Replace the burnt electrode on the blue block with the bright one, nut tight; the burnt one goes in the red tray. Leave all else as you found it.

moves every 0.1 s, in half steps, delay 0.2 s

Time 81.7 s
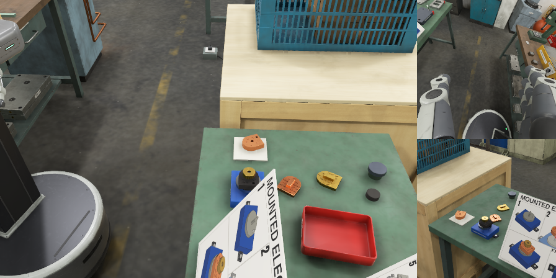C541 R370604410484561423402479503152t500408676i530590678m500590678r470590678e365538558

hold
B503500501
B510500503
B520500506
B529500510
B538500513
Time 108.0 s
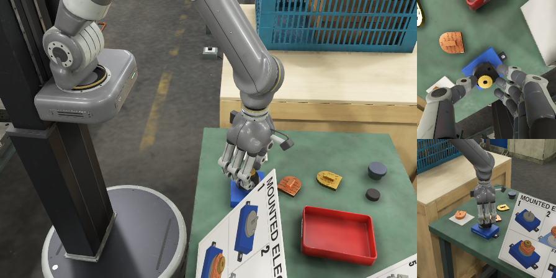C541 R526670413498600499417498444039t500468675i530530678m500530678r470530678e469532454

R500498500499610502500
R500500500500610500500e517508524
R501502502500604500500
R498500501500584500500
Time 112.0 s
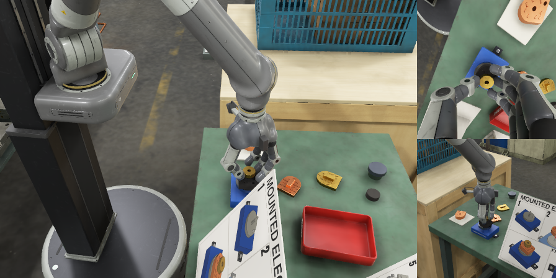C541 R526670413502600501581497558027t500475676i530515676m500524679r470514676e454533428

R501500502500392500500t500513496i500499500r500499500
R501500502500392500500t500515495m500485495r500498499
R499500502500394500500i500498500
R499500502500394500500
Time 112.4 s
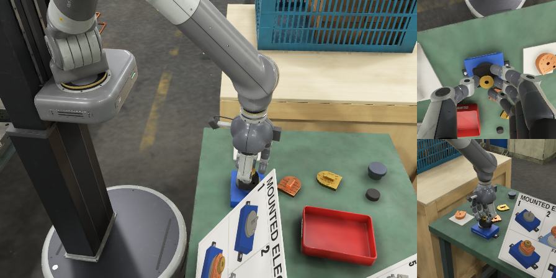C541 R526670413501600503511497599026t500474676i530515676m500524679r470514676e451536420

R499500502500394500500
R497500503501394502500t500513496e480532449
R497500503500402500500e472544435
R496500501500420500500t500512496m500486496r500501501
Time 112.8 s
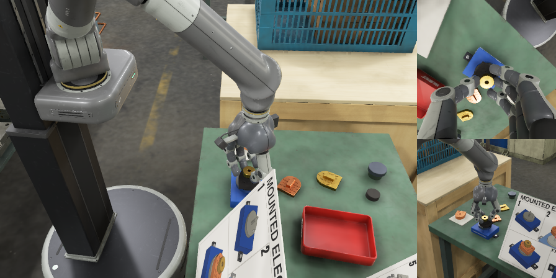C541 R526670414498600502435497576026t500474676i530514676m500524679r470513675e448541412

R496500501500446500500i500501500
R497500503500474500500
Rt500511496m500487496
Rt500511497
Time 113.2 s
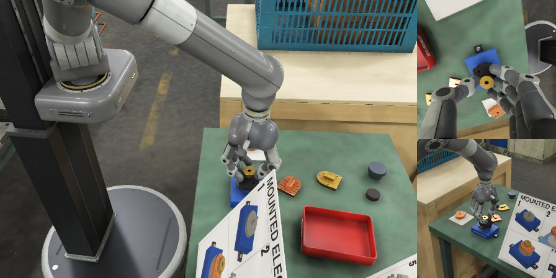C541 R526670413498600501409498541026t500474676i530515676m500524679r470514676e446545407

hold
Rt500506498m500493498
Rt500501500m500499500
R499500502501504502500t500499500i500501500m500501500r500501500
Rt500498500i500503500m500503500r500503500
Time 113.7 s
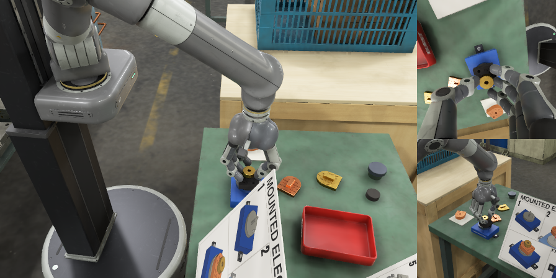C541 R526669413498600501409498541027t500473676i530515676m500524679r470514676e446545407

R498502501500502500500t500497499i500505500m500504499r500505500
R498502501500504500500t500494500i500510501m500506500r500512501
R498500501500516500500t500493499i500510501r500512501
R500500500500540500500t500495500i500509502m500502500r500510502e499498502
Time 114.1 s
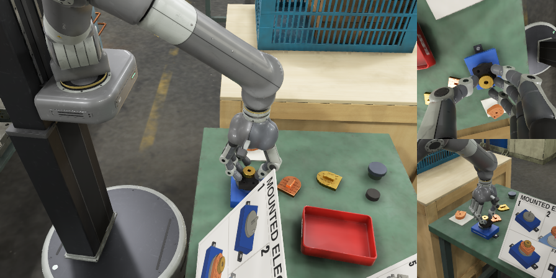C541 R526670414497600501410497543035t500470676i530520676m500528678r470519676e446545407

R500500500500566500500t500500499r500506501e508484523
R500500500500588500500t500502500i500503501e523462554
R503498503500600500500i500502500
R502498501500606500500
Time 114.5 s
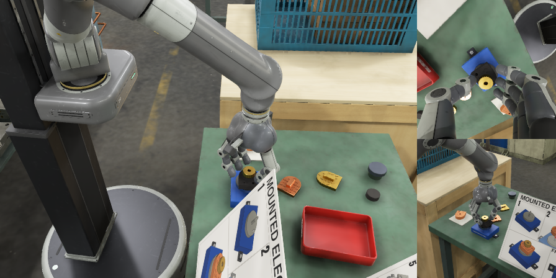C541 R526670414498600503440497580040t500466676i530529678m500530679r470529678e448541413

R499500498500606500500i500501500
R499498498500606500500
R501498502500606500500
R502500499500606500500
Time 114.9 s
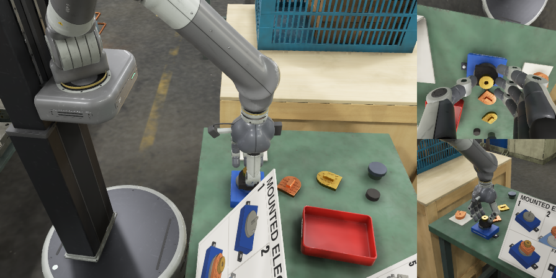C541 R526670414501600503519497598039t500468676i530530678m500530679r470530678e451536420

R502500499500606500500
R500500500500606500500
R498500501500606500500
R499498498500606500500
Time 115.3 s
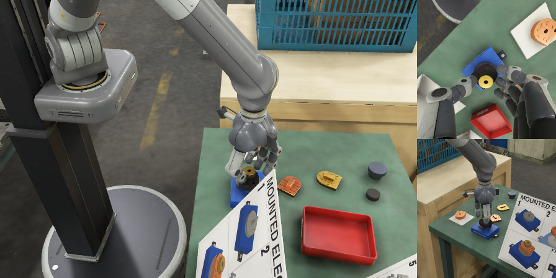C541 R526670414503600502585497552039t500468676i530530678m500530679r470530678e454533428

R500498500500606500500
R500500500500604500500
R500500500501604502500
R499500498501606502500
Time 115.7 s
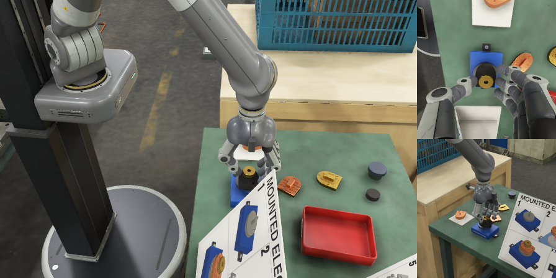C541 R526670413503600499596497473039t500468676i530530678m500530679r470530678e458531436

R499500498498606501500e516498527
R500500500498606501500
R500500500500606500500
R500500500500606500500
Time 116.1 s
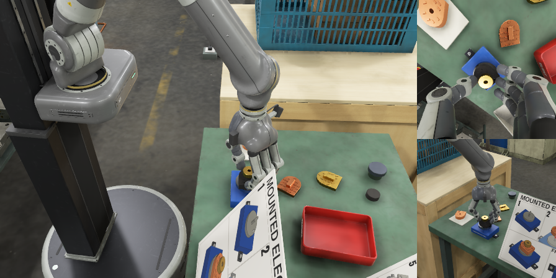C541 R526670413501600498545497411039t500468676i530530678m500530679r470530678e462530443

R498500501498610501500
R499500502498612501500
R499500502500610500500
R498500501500610500500
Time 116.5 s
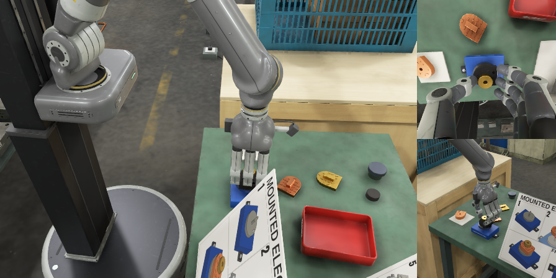C541 R526670413499600497462497407039t500468676i530530678m500530679r470530678e466531450

R498500501500610500500
R501500502498610501500e517506524
R500500500498612501500
R500500500500612500500
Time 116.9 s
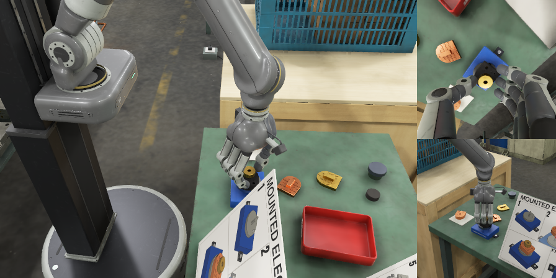C541 R526670414497600499405497468039t500468676i530530678m500530679r470530678e470532456

R501500502500610500500
R501500502500600500500
R500500500500580500500
R500500500500550500500
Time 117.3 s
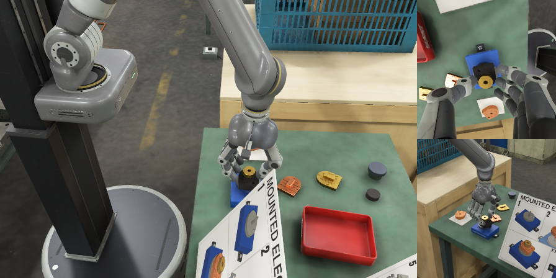C541 R526670414498600502413497549039t500468676i530530678m500530679r470530678e474534463

R500500500500520500500
hold
hold
Rt500504500i500497500m500495499r500496500
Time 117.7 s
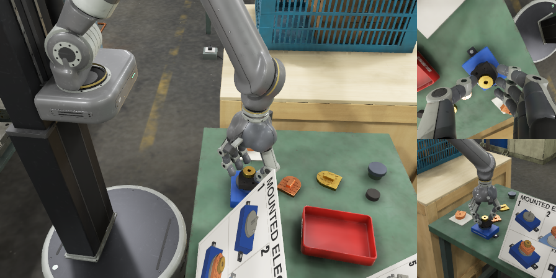C541 R526670414498600502427497568039t500468676i530530678m500530679r470530678e475535465

Ri500496500m500494499r500495500
Rt500505500i500496500m500494500
R500500500500498500500t500504500i500496500m500495500r500495500
R500500500501496502500t500499500i500496500m500496500r500495500
R498500501501492502500t500499500i500496500m500499500
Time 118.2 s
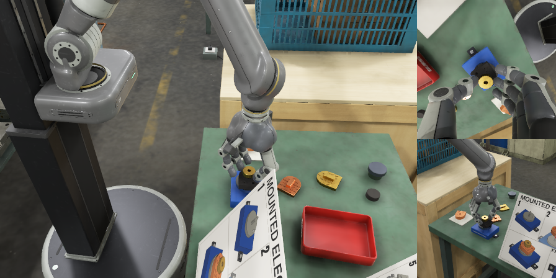C541 R526670414498600502426497567029t500472676i530526678m500524678r470525678e475535465

R498500501500470500500t500501500i500501500r500501500
R500500500499444498500t500515495i500496498m500494498r500496498
R499500498500420500500t500527490i500489496m500487496r500489496
R500500500500402500500t500534484i500484494m500482493r500484494
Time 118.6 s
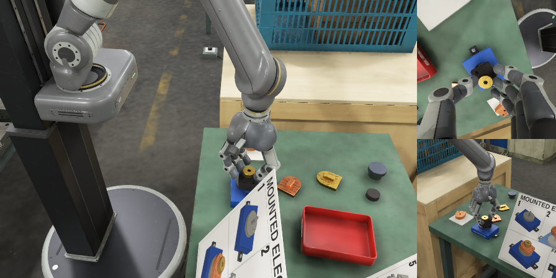C541 R526670414498600501412497548028t500472676i530523677m500523678r470522678e474534463

R496498501500392500500t500532485i500488496m500481493
R494498500500392500500t500528487m500478492
R491498498500392500500t500524490i500499501m500478493r500499501
R491498498500392500500t500521492i500502502m500479494r500502502
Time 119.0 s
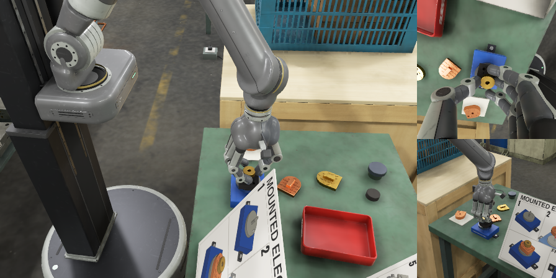C541 R527670414497600499404497471025t500477674i530508672m500526678r470507672e471533457

R493498496500392500500t500518493i500504502m500481494r500504502
R493498496502392499500t500516495i500504502m500484496r500504502
R495498495502392499500t500514495i500504501m500486496r500505501
R496498493500392500500t500512496i500504501r500504501
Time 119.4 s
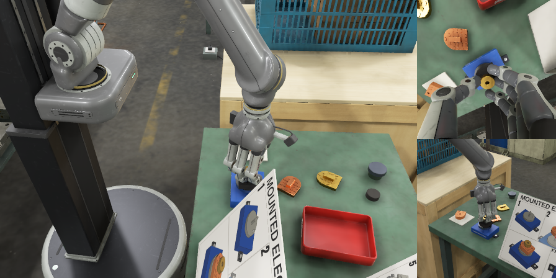C541 R527670414499600497459497409026t500477675i530511674m500525679r470510674e467531452

R497498495500392500500t500511496i500504501r500504501e476496463
R498500494502392499500t500510496
R498500494502392499500
R500498494499392498500t500512496
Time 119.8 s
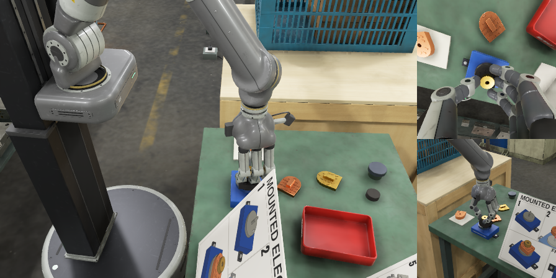C541 R526670414501600497540497408026t500475675i530516676m500525679r470514675e462530444

R501498496499394498500t500515495i500499500m500486496r500499500
R501498496500396500500t500516494i500498499m500485495r500498499
R503500497500396500500
R503500497502396499500i500498500r500498500
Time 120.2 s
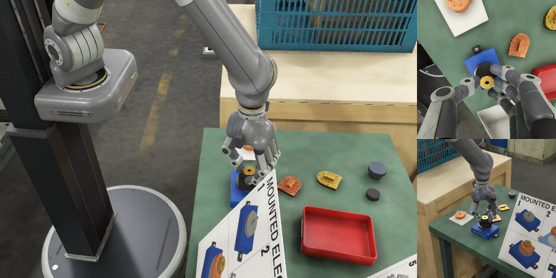C541 R526669414503600499594497467026t500475675i530515676m500525679r470514675e458530438

R503498497502396499500i500499500
R504498499500398500500t500515495
R504498501500410500500t500514495e487512466
R504498501500426500500t500513496i500501501m500485496r500501501
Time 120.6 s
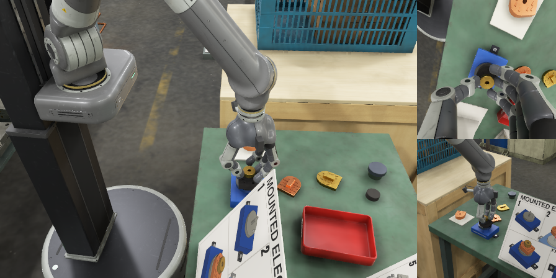C541 R526669414503600501589497545026t500476675i530514675m500525679r470512675e455532431

R502500501500454500500m500486496
R502500501500482500500t500512496r500502500
Rt500511497i500501500m500487496
Rt500510497i500502500r500502500
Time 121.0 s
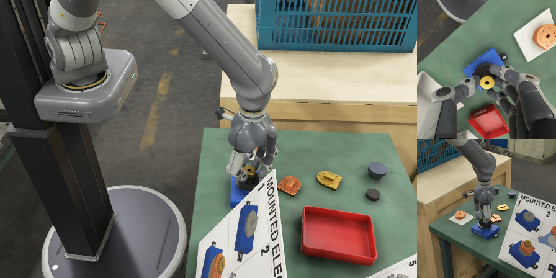C541 R526669413502600502567497574026t500475676i530515676m500525679r470513676e453534427

Rt500509497m500489497
Rt500504499i500501500m500495499r500500501
R503500503t500500499i500499500m500501500r500499500
R503500503500502500500t500499500i500501500m500502500r500501500
Rt500498500i500502500m500503500r500503500
R501500502500504500500t500497500i500504500m500504500r500505500
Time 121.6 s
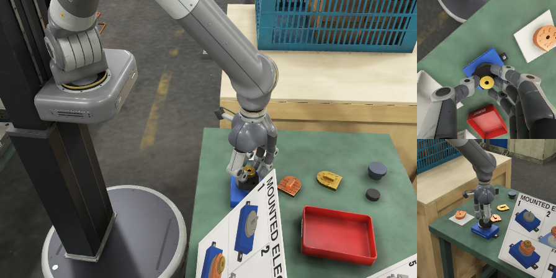C541 R526669414502600502567497574029t500473676i530516676m500525679r470514676e453534427

R501500502500506500500t500494500i500510501m500505500r500511501
R500500500500528500500t500493499i500510501m500503499r500511501
R500500500500558500500t500496499i500509501r500510501
R500500500500574500500t500499500i500505501r500506501
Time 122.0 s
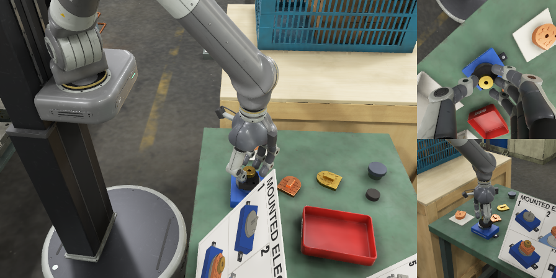C541 R526669414502600502571497570038t500469676i530523677m500530679r470522677e454533428

R500500500500578500500t500502500i500503501
R499500498500572500500
R499498498500562500500
R499498498500540500500
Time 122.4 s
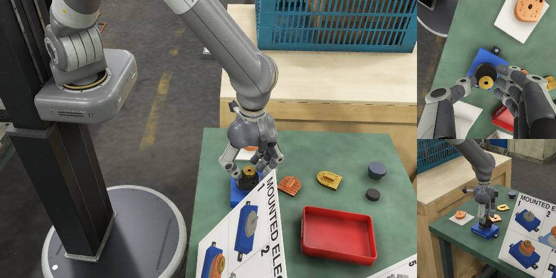C541 R526670414503600501598497522040t500467676i530529678m500530678r470529678e456532433

R500500500
hold
hold
Rt500501500i500499500m500499500r500499500
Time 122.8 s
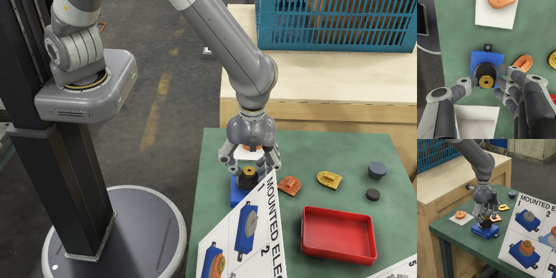C541 R526669414503600500600497498039t500468676i530530678m500530678r470529678e457531435

Rt500509500i500495500m500490500r500496500
hold
Rt500504500i500495500m500495500r500496500
Rt500499500i500495500m500500499r500496500
Ri500496500r500496500
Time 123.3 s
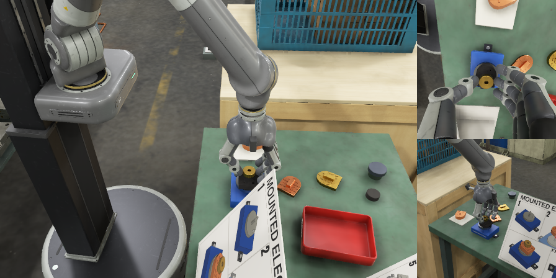C541 R526669414503600500600497498028t500473676i530526678m500524678r470526678e457531435

Rt500501500i500501500m500499500r500501500
Rt500505499i500500499m500497500r500500499
Rt500509498i500498499m500495499r500498499
Rt500510497i500496499m500494498r500496499
hold
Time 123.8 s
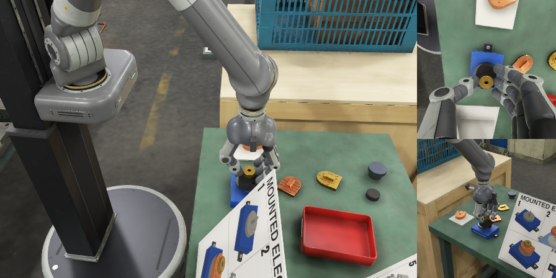C541 R526669414503600500600497498028t500473676i530523677m500524678r470524677e457531435

R502498499500482500500t500509497m500493498
R504498499500454500500i500498500
R502498499499426498500r500499500
R502498501499404498500
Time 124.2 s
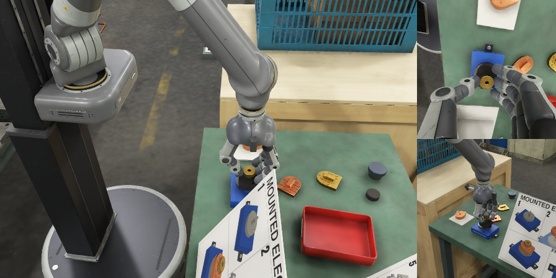C541 R526669414503600501600497509026t500475676i530519677m500524678r470520677e456532433

R502496501500394500500m500492498e483512461
R502496501500392500500r500499500
R502496501500392500500
R501496504500392500500
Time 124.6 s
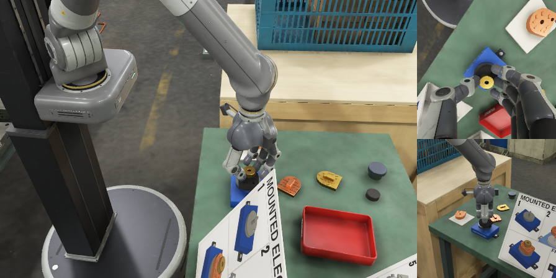C541 R526669413502600502568497573026t500475676i530518677m500524678r470520677e453534426

R501496504500392500500t500509497
R501496502500392500500
R501496502504400501500
R501494498509418504500
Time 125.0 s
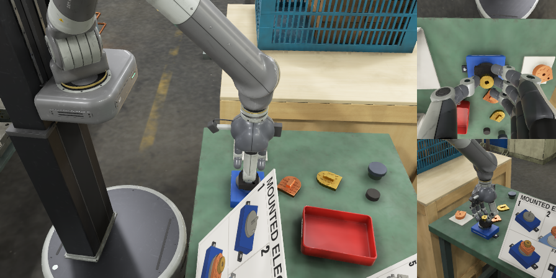C541 R526669414500600503492497600026t500475675i530518677m500524678r470519677e450537419

R503492495510436506500m500491498
R503486497505452503500
R502482501502464501500t500508498m500490497
R499482502500474500500
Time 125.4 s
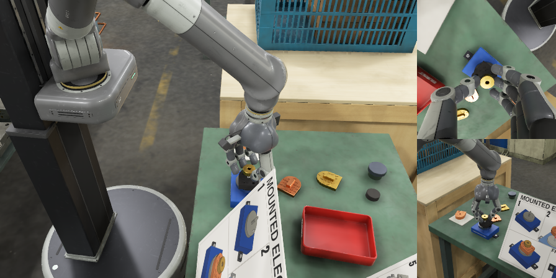C541 R527667413495600507438491578026t500476675i530518677m500525679r470519677e450541414

R500484500500484500500
hold
R500496500i500499500m500488497r500499500
R500498500500500500500
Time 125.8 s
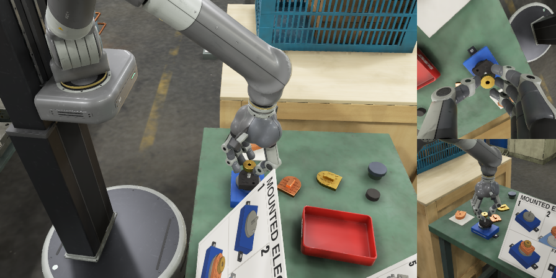C541 R527664413493600506425491566026t500477675i530518677m500526679r470519677e449540414

hold
R493496506500508500500
R476486519500528500500
R454482535500546500500e463462531
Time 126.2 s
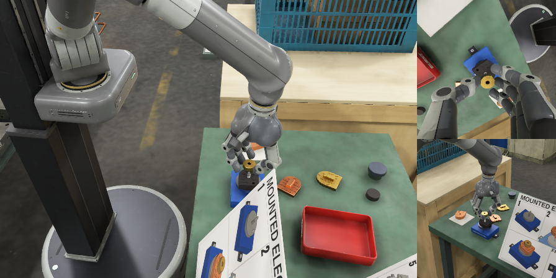C541 R526663414493600506427491567026t500476675i530517677m500526679r470518677e448539414

R434496553498558499500e455454541
R427516559500564500500e463456547
R434536553502564499500e481470538
R453552540502560501500e501490518
